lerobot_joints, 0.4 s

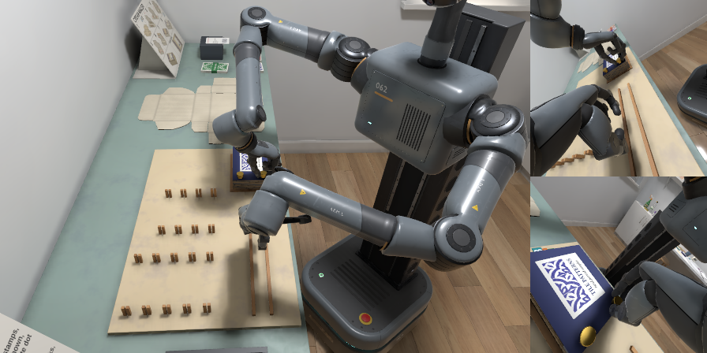R joints 80 81 -90 122 126 -86 -117, 373 -237 74, 0 0 -100, -97 24 1, 12, tips 16 32 123, 25 60 125, 6 61 124, -13 40 61. L joints 60 32 -52 87 97 -78 -53, 537 -37 79, -2 0 -100, 36 93 -1, 12, tips 17 -26 107, 26 -67 109, 6 -44 74, -13 -40 67. Torso joints 556. Base. Camera 924 459 814, -48 -59 -65, -80 60 3
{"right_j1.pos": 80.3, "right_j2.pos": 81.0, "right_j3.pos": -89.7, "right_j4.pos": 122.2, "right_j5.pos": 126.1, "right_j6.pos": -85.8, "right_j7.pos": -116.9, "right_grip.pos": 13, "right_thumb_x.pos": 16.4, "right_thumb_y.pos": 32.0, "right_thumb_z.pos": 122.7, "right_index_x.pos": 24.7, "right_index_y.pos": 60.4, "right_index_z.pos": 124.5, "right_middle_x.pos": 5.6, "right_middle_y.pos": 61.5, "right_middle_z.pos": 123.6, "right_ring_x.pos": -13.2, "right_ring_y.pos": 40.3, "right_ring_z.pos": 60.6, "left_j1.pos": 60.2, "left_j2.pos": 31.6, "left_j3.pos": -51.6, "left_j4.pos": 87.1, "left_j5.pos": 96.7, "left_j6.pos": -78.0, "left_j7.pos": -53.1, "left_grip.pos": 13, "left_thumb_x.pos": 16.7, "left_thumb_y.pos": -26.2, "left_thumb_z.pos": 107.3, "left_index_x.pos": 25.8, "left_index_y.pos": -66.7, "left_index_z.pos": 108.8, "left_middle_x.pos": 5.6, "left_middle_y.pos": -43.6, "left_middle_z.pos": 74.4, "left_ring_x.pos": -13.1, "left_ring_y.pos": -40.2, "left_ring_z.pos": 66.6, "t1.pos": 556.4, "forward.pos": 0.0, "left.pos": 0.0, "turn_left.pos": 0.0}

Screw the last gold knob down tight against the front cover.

{"right_j1.pos": 76.6, "right_j2.pos": 96.8, "right_j3.pos": -90.2, "right_j4.pos": 128.2, "right_j5.pos": 132.3, "right_j6.pos": -60.9, "right_j7.pos": -87.6, "right_grip.pos": 0, "right_thumb_x.pos": 17.6, "right_thumb_y.pos": 42.7, "right_thumb_z.pos": 119.8, "right_index_x.pos": 23.7, "right_index_y.pos": 53.7, "right_index_z.pos": 122.5, "right_middle_x.pos": 5.6, "right_middle_y.pos": 56.6, "right_middle_z.pos": 121.8, "right_ring_x.pos": -13.3, "right_ring_y.pos": 41.3, "right_ring_z.pos": 57.6, "left_j1.pos": 60.2, "left_j2.pos": 31.5, "left_j3.pos": -51.7, "left_j4.pos": 86.9, "left_j5.pos": 96.6, "left_j6.pos": -78.0, "left_j7.pos": -53.2, "left_grip.pos": 13, "left_thumb_x.pos": 16.8, "left_thumb_y.pos": -25.6, "left_thumb_z.pos": 107.3, "left_index_x.pos": 25.3, "left_index_y.pos": -66.8, "left_index_z.pos": 108.7, "left_middle_x.pos": 5.6, "left_middle_y.pos": -43.6, "left_middle_z.pos": 74.5, "left_ring_x.pos": -13.2, "left_ring_y.pos": -40.4, "left_ring_z.pos": 66.3, "t1.pos": 557.3, "forward.pos": 0.0, "left.pos": 0.0, "turn_left.pos": 0.0}
